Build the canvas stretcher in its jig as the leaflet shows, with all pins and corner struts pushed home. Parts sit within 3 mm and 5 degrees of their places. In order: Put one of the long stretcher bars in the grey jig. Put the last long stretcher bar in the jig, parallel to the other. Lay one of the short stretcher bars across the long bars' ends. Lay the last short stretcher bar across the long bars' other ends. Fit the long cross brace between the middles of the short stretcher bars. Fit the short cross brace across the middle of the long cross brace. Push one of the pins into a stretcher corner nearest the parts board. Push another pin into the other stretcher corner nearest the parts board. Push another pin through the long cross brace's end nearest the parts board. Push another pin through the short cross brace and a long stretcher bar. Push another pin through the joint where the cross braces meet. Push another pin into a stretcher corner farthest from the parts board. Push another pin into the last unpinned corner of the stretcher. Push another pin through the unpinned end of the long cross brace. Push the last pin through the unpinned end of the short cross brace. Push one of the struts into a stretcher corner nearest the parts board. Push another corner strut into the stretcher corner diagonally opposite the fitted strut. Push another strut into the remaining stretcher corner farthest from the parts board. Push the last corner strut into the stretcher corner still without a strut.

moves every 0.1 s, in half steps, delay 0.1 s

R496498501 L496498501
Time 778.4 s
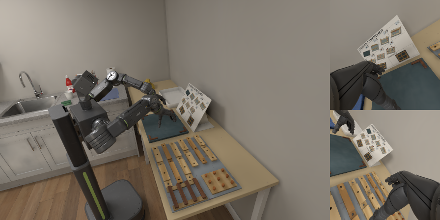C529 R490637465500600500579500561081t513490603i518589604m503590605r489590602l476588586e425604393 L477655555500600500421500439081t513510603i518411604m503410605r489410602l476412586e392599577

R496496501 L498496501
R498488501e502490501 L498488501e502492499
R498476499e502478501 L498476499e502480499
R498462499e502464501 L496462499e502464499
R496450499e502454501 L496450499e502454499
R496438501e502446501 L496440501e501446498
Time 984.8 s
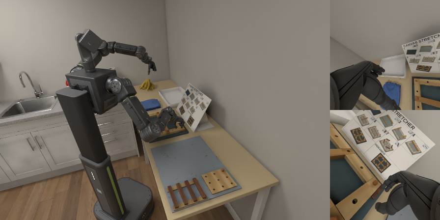C529 R512692532500600503588499547035t512516604i520563606m505563606r492533556l482532550e467639448 L465599603500600500450500414081t513510603i518411604m503410605r489410602l476412586e378543592

R572498371498540499500e488468450
R572500371498540499500
R572500371498540499500
R572498371498540499500
R572498371498538499500
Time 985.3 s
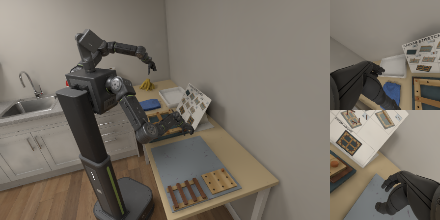C529 R527692506500600503598500522035t512516604i520563606m505563606r492533556l482532550e464633437 L465599603500600500450500414081t513510603i518411604m503410605r489410602l476412586e378543592

R572498369498538499500
R572500369498540499500e503482484
R572498369498540499500
R572498371496540499500
R572498371496540499500
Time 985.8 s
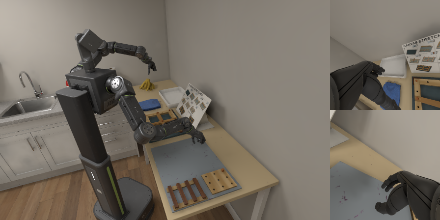C529 R542693481500600502600500496035t512516604i520563606m505563606r492533556l482532550e463629432 L465599603500600500450500414081t513510603i518411604m503410605r489410602l476412586e377544592

R572498371498540499500
R570498371498540499500
R570500371498538499500e537486515
R569506372498538499500e547486524
R565512381498536499500e551488532
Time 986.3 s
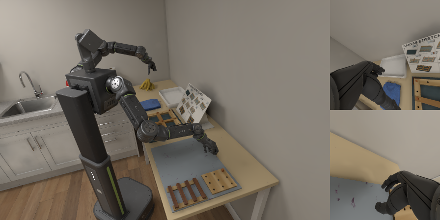C529 R555692458500600501596501472035t512516604i520563606m505563606r492533556l482532550e467627433 L465599603500600500450500414081t513510603i518411604m503410605r489410602l476412586e377544592

R557516394499532498500e553494541
R544516415497526497500
R528516440497518497500
R515512463498512499500
R506506481498506499500
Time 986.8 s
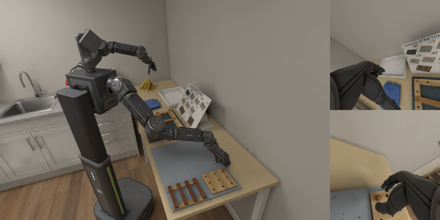C529 R568696436500600501587500451035t512516604i520563606m505563606r492533556l482532550e477625440 L465599603500600500450500414081t513510603i518411604m503410605r489410602l476412586e377543592

hold
hold
hold
hold
R494518500t500505500i500493499m500494499
R491534502t500511500i500488499m500488499
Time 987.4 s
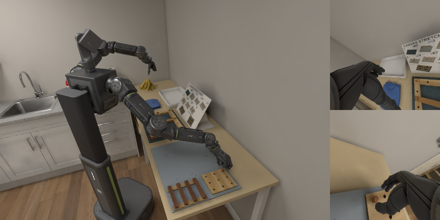C529 R569697434500600500586500449035t512516604i520563606m505563606r492533556l482532550e478625442 L465599603500600500450500414081t513510603i518411604m503410605r489410602l476412586e377543592

R491542502t500502500i500498500m500498500
R494536500t501506499i500498500m500498499r500501499
R496522499t500502500i500497500m500497500r500501500
R496512499t500503500
Rt500503500i500496500
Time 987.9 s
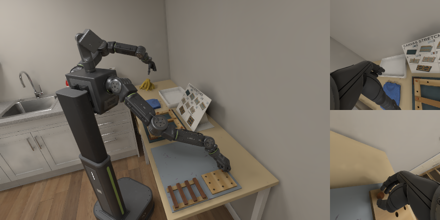C529 R569704434500600500586500449018t513524604i520555605m505555605r492534555l482532550e480628446 L465599603500600500450500414081t513510603i518411604m503410605r489410602l476412586e377543592

Rt500501500i500499500m501500500
Rt500505499i500498499m500498499r500500499
Rt500500501i500501500m500501500r500499500
Rt500503500i500498500m500498500
Rt501507498i499496499m500496499r500500498l500501499
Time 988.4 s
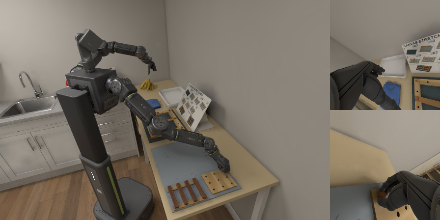C529 R569705434500600500586500449012t513527604i520551605m505552605r492534555l482532550e480628447 L465599603500600500450500414081t513510603i518411604m503410605r489410602l476412586e377543592

Rt501511496i499493498m500493498l501500498
Rr500500497l501500498
R498492499l501500498
R499484498i499495499r500500498l500500498
R498472499r500500498l500500498
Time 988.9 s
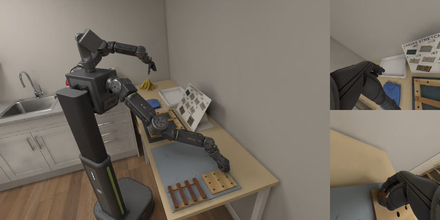C529 R569705434500600500586500449009t513528604i520549605m506550605r492534552l483533547e480628447 L465599603500600500450500414081t513510603i518411604m503410605r489410602l476412586e377543592

R495460503r500500498l500500498
R490450518500494500500
R479440542500488500500t500509498r500500498l500501498
R466440571500478500500t500508498i499496499
R451446600500470500500t500507498m499496498r500501498
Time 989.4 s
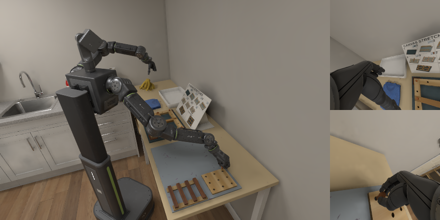C529 R568697436500600500587500451009t513528604i520549605m506550605r492533550l482533544e477626441 L465599603500600500450500414081t513510603i518411604m503410605r489410602l476412586e377543592

R444460619500466500500t500505499i500498499m499497499l500501499e465494463
R440476632502462501500t500503499i500499499m500498499r500501500l500501500
R439488636502462501500t500502499l500500501
R436496637501460502500t500502500m500499500r500501502l500500502
R438498638501460502500t500504499m500498499r500500502l500499502
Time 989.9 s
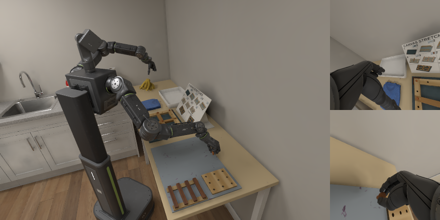C529 R558690459501600499596499471010t513527604i520550605m505550605r492534548l482534544e469625434 L465599603500600500450500413081t513510603i518411604m503410605r489410602l476412586e377544592

R436498637501460502500t501509497i499497499m500496498
R438498638502460501500r499501499l500500499e509510517
R438500638502460501500t500508498r499501498e515510521
R437500640502458501500t500509497i500495499m499495498e521510527
R437500640502458501500t501510497r500501498l500501499
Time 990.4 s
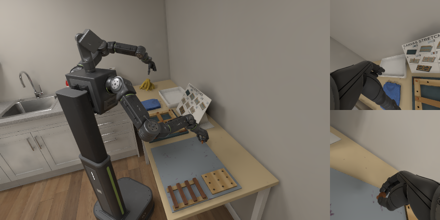C529 R546689486501600499600499498009t513528604i519550605m505550605r491535549l482534544e469628436 L465599603500600500450500414081t513510603i518411604m503410605r489410602l476412586e377543592

R437498640502458501500i499495499m500494498
R438498638502460501500t501509498i499496499
R438498638502460501500t500507498i499497499m500495498
R438498638502460501500t500505499i499498499m500496499
R439496641502460501500t500503499i500499499m500497499r500499501
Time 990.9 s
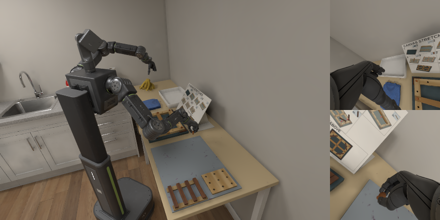C529 R535690514501600499597499526009t513528604i520549605m505550605r491536547l481535543e473632444 L465599603500600500450500414081t513510603i518411604m503410605r489410602l476412586e377544592

R440498639501460502500t500502499m500498499r500499502l501499501
R440498639502460501500t500501500i500499500r500499502l501499502
R438498638502458501500i499500500m500499499r500499503l501499503
R437496640502458501500t500507499i499498500m500497499
R437496640502458501500t500506498m500498499r500500501l500500501
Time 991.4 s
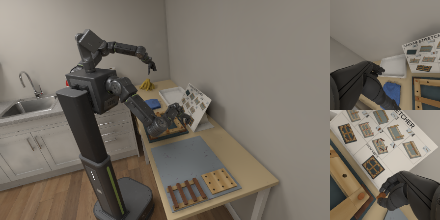C529 R523690542500600499586500551011t513526605i520549605m505550605r492535550l482534545e477638459 L465599603500600500450500414081t513510603i518411604m503410605r489410602l476412586e377543592

R440498639502460501500t500504499i500498500r500500499l500500499
R440500639500460500500t500502499i500499499r500500499
R442504631500462500500r500500501l500500501
R447508616502466501500t500502500m500498500
R458512592502474499500t500504499i500499500
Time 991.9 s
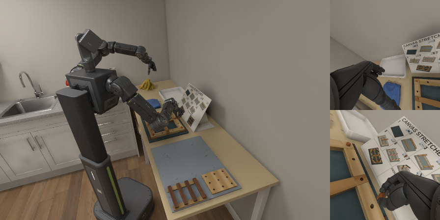C529 R511690569500600499569501572011t512527604i520549605m505550605r492535551l482534546e478643479 L465599603500600500450500413081t513510603i518411604m503410605r489410602l476412586e378543592

R470514564502480499500t501509498i499497500m500496499
R480512540t501508498r500500498l500500498
Rt501505498i500498499m500497498
Rt500503499i500498499
Rt500502500m500498499r500500501l501500501
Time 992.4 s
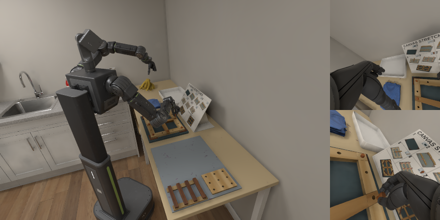C529 R506693582500600500559500581010t513527604i520549605m505550605r492535550l482534545e476644490 L465599603500600500450500414081t513510603i518411604m503410605r489410602l476412586e378543592

Ri500499500
Rt500504499
R498500501t500503499
R497506503502500501500r500500501l500500501
R497514503503500503500t500501500m500499500
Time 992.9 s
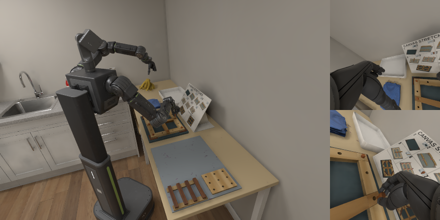C529 R506693583500600500559500581011t513527605i520549605m506550605r492535551l482534546e476644490 L465599603500600500450500414081t513510603i518411604m503410605r489410602l476412586e378543592

R495518503r500499502l500500501
R496516501i499500500l500500501
R496512501502500501500
R496510499l500499501
R498508499r500500501
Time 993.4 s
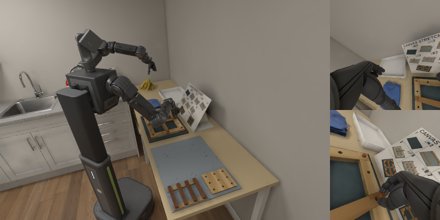C529 R505696584499600502559499581011t513526605i520550605m506550605r492534553l482534548e475645490 L465599603500600500450500414081t513510603i518411604m503410605r489410602l476412586e378543592

R498506499
R498504499
hold
hold
hold
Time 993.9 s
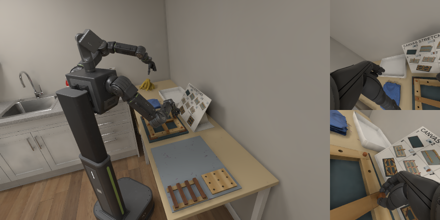C529 R505698584499600502559499581012t513526605i519550605m506550605r492534554l482533549e475645491 L465599603500600500450500414081t513510603i518411604m503410605r489410602l476412586e378543592

R496504499t500504499
R496510499t501509497i500497499m500497498r500500499
R496516499t501513496i500495498m499495498r500500498l501501498
R498516499i499494498m499494497
R498510499r500500498
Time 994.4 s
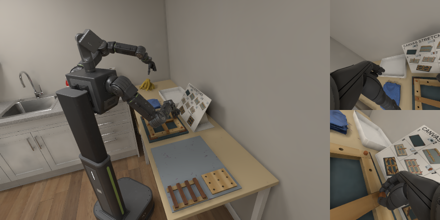C529 R505700583499600502559499581009t513528604i520549605m505550605r492534553l482533547e474646491 L465599603500600500450500414081t513510603i518411604m503410605r489410602l476412586e378543592

Rr500500498l500500498
Rm500494498r500500498
Rr500500498l500500498
hold
Rr500501498l500501498
Rt500505498i500497499m500497499r500500499l500500499
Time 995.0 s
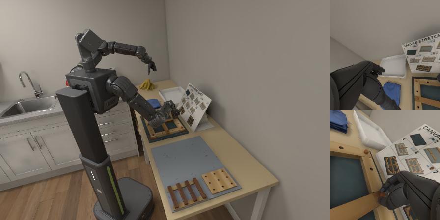C529 R505701584499600502559499581009t513528604i520549605m505550605r492534550l482533545e474646491 L465599603500600500450500414081t513510603i518411604m503410605r489410602l476412586e378543592

R499498496t500501500i500500501m499500500r500500501l500500501
Rt500499500i500501500m500501500
Rt500499500i500502500m500502500
R499494498t500498500i500503500m500502500
R498486499t500497500i500503500m500503500e510492501
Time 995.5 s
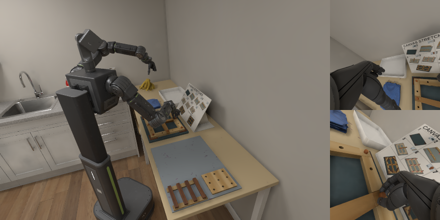C529 R505701583499600502559499581012t513526604i520551606m505552605r492534550l482534545e474646491 L465599603500600500450500414081t513510603i518411604m503410605r489410602l476412586e378543592

R499474498t500491500i500509500m500509500r500500502l500500501
R498464491t500488500i500513500m501513500r500500504
R496460472498502499500l500500501
R493460439498506499500l500500501
R492468408500510500500r500500502l500500501
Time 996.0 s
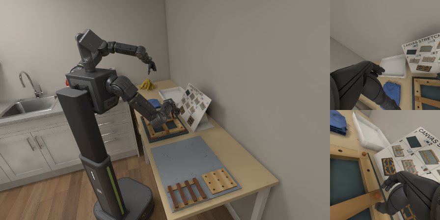C529 R506696581499600502559499580038t513514604i520565606m505565605r492534554l482534546e476644489 L465599603500600500450500414081t513510603i518411604m503410605r489410602l476412586e378543592

R490480378500512500500l500500501
R489492361500514500500l500500501
R488496352498514499500l500500501
R488498352498514499500l501499503
R488498352498514499500
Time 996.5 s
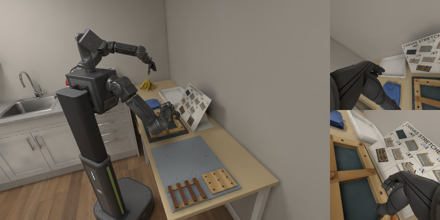C529 R504692556500600502566499575040t513513604i520565606m505566605r492534555l482534548e476641466 L465599603500600500450500414081t513510603i518411604m503410605r489410602l476412586e378543592

R488500352498514501500
R488500350498514501500
R488500350498514501500
R488500350498516499500
R488498350498516499500
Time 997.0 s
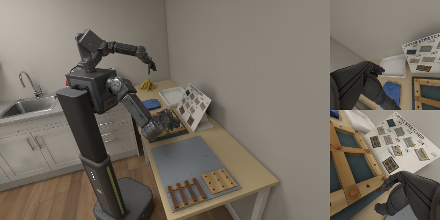C529 R502692526499600501573500568040t513513604i520565606m505566605r492534555l482533550e472630440 L465599603500600500450500414081t513510603i518411604m503410605r489410602l476412586e378543592

R488498350498516499500e435428403
R489498348498516499500e428426412
R489500348498514499500e413436422
R489500348498514499500e385454432
R489500347499516498500e344488449
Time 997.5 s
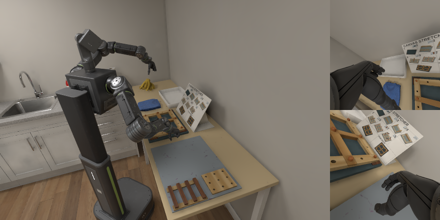C529 R500692497499600501580500560040t513513604i520565606m505566605r492534555l482533550e459615421 L465599603500600500450500414081t513510603i518411604m503410605r489410602l476412586e378544592

R489500347499516498500e321512472
R487500346499516498500e318526494
R487500346499516498500e338524510
R487500348499516498500e367518519
R489500348498516499500e394512520
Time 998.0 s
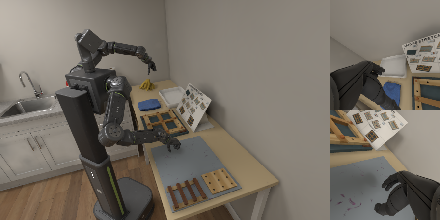C529 R498692467499600501586500551040t513513604i520565606m505566605r492534555l482533550e427615415 L465599603500600500450500413081t513510603i518411604m503410605r489410602l476412586e378544592

R489500348498516499500e418510522
R489500348498516499500e439506517
R488498350499514498500e456502514
R488498350499514498500e468510516
R488498350498514499500e476528524
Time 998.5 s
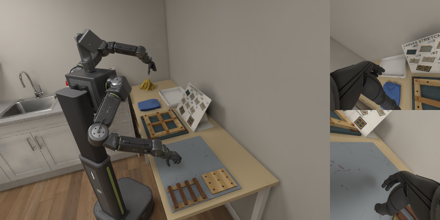C529 R496693436500600501591500542040t513513604i520565606m505566605r492534555l482533550e410617418 L465599603500600500450500414081t513510603i518411604m503410605r489410602l476412586e378544592

R488504352498516499500e488550534
R487512354498516499500e504554530
R488520367498514499500e521540519
R489524382498512499500
R493522406498510499500
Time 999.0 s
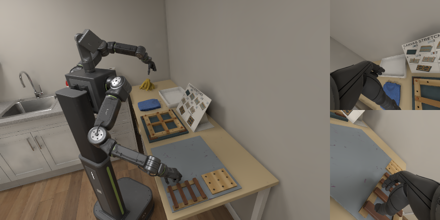C529 R494694407500600501595500533040t513513604i520565606m505566605r492534555l482533550e409624423 L465599603500600500450500414081t513510603i518411604m503410605r489410602l476412586e378544592

R495522434
R495516461
R497510482
hold
hold
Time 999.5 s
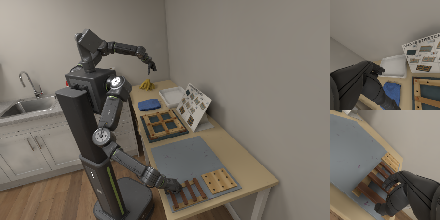C529 R494698396500600501596499529040t513513604i520565606m505566605r492534555l482533550e414627424 L465599603500600500450500414081t513510603i518411604m503410605r489410602l476412586e378544592

hold
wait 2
R498516501500502500500t500503500i500496500m500497500
R498532501t500508500i500491500m500491500
R498540501t500507500i500493500m500493500
R499536502t500506499i500497499m500497499r500500499l500500499
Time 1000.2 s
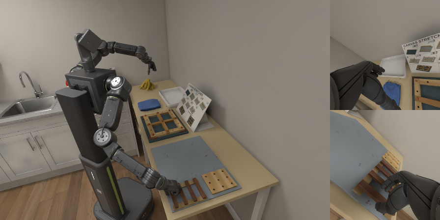C529 R493701396500600500596500528030t513518604i520559606m505560606r492534555l482533550e415628424 L465599603500600500450500414081t513510603i518411604m503410605r489410602l476412586e378544592

R499524502t500501500i500496500m500498500r499500500l499500500
Rt500503500i500496500m500495500l500500501
R498504499i500496500r500500501l500500501
R496500499t500504500
Rt500502500i500498500l500500499
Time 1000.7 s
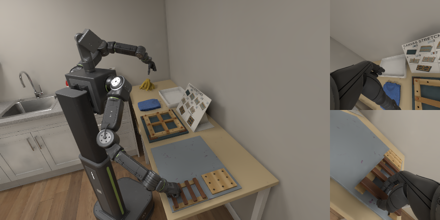C529 R494705396500600500596500528019t513523604i520554605m505554605r491534556l482533551e417630426 L465599603500600500450500414081t513510603i518411604m503410605r489410602l476412586e378544592

Rt500506499i499496499m500497499r500500498
Rt501510497i499493498m500495498l501500498
Rt501510497r500500497l501500498
R498494499t501511497i499493498m500494498
R499488498r500500498l501500498
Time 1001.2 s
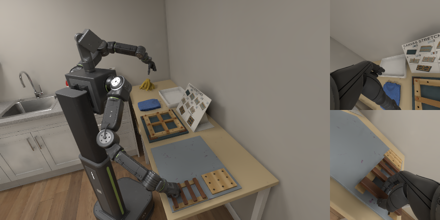C529 R494705396500600500596500528016t513524604i520553605m506553605r492534553l482533548e417630426 L465599603500600500450500414081t513510603i518411604m503410605r489410602l476412586e378544592

R500476500r500500498
R501462504m499495498r500500498l500500498
R507448525500496500500
R518440553500492500500r500500498l500500498
R527440585500486500500
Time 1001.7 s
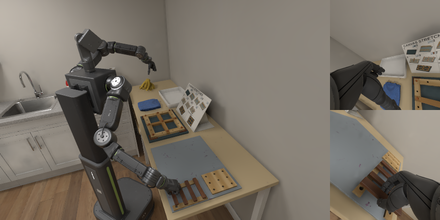C529 R494699398500600500596500529016t513524604i520552605m505553605r492533551l482533546e415628424 L465599603500600500450500414081t513510603i518411604m503410605r489410602l476412586e378544592

R533448612500484500500r500500498l500501498
R534462631502480501500
R532476643502480499500
R528486650502478499500r500501499l500501499
R521492652502478499500
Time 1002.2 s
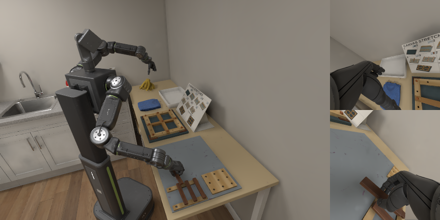C529 R501691421500600499592501540016t513524604i520552605m505553605r492533548l482534544e412624423 L465599603500600500450500413081t513510603i518411604m503410605r489410602l476412586e378544592

R515496653502476501500
R509498653502476501500
R500498652502476501500r499501499
R494498653502476499500
R486498650502476499500
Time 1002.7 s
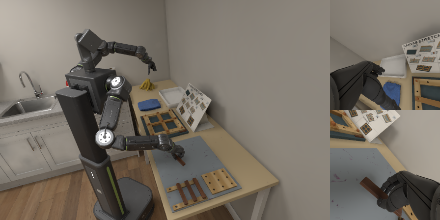C529 R504691452500600499584501554016t513524604i520552605m505553605r492535547l482535543e414629425 L465599603500600500450500414081t513510603i518411604m503410605r489410602l476412586e378544592

R478498650501476498500
R471496648500476500500
R463496645500476500500e517540532
R457496644502476501500e531524515
R449498641502476501500e546510499
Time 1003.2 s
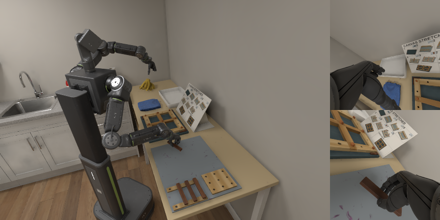C529 R499691482500600499574501568016t513524604i520552605m505553605r491535547l482535543e417637432 L465599603500600500450500414081t513510603i518411604m503410605r489410602l476412586e378544592

R442498639502476501500e548508502
R432498636502478501500e533524522
R425498632502478501500e519536541
R419498630502478501500e522538544
R416498627502478501500e517538549
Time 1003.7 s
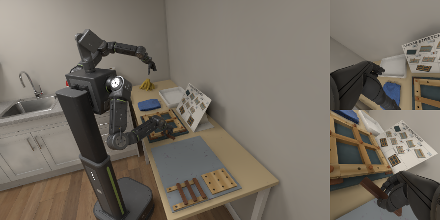C529 R489691507500600499563500577016t513524604i520552605m505553605r491535547l482535543e424641435 L465599603500600500450500414081t513510603i518411604m503410605r489410602l476412586e378544592

R411502624502478501500e523536549
R414506612502480501500e521534548
R419512597502482501500e518530545
R433514576502486501500e518522537
R449514552502488501500e518514524
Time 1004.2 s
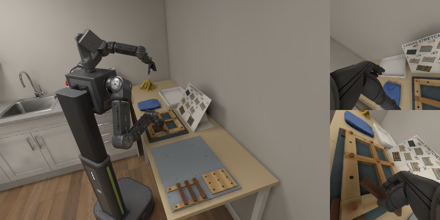C529 R471692533500600500551500586016t513524604i520552605m505553605r491535547l482535543e428649445 L465599603500600500450500414081t513510603i518411604m503410605r489410602l476412586e378544592

R467512532e517506513
hold
hold
hold
hold
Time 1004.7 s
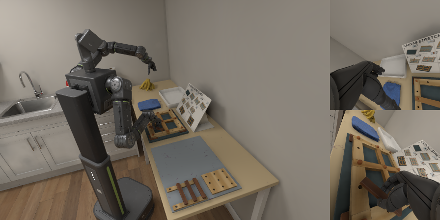C529 R466694539500600500547500588016t513524604i520552605m505553605r491535547l482535543e430650448 L465599603500600500450500414081t513510603i518411604m503410605r489410602l476412586e378544592

Rt500511497m500496499r500501500
hold
R499500498
hold
hold
hold
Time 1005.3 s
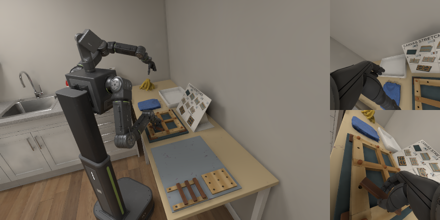C529 R466694539500600500547500588016t512524604i520552605m505553605r491536547l482535543e430650448 L465599603500600500450500414081t513510603i518411604m503410605r489410602l476412586e378544592

R496506501498502499500
R491514502498504499500t501510498i500494499
R491516502
R494514500498502499500t501509497
R496510501t501507498i499496498m500497498
R498510499t501505499i499497499m500498499r500500501l500500501
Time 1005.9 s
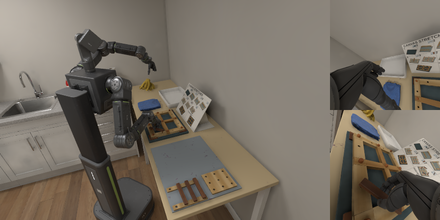C529 R466697539500600499549501587016t512524604i520552606m505553605r491536547l482535543e428651449 L465599603500600500450500414081t513510603i518411604m503410605r489410602l476412586e378544592

R498508499t501504499i499498499
R498508499t501507498i499496499m500497499r500499502l501500502
Rt502510498i499495499m500496499r500500501l501500500
Rt502511497i499494498m500495498r500500499
Rt502511497r500501498l500500499
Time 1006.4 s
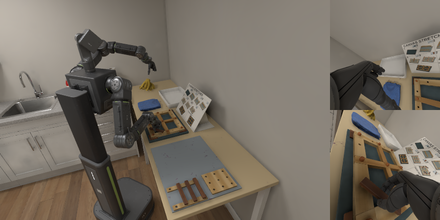C529 R466699539500600499549501587016t512524604i520552606m506553605r491535549l482535544e428651449 L465599603500600500450500414081t513510603i518411604m503410605r489410602l476412586e378544592

Rt501509497
Rt501508498i500495499m499496499
Rt502509498
R496502499t502515496i499492498m499493498
R496506499t502517495i498491497m500492497
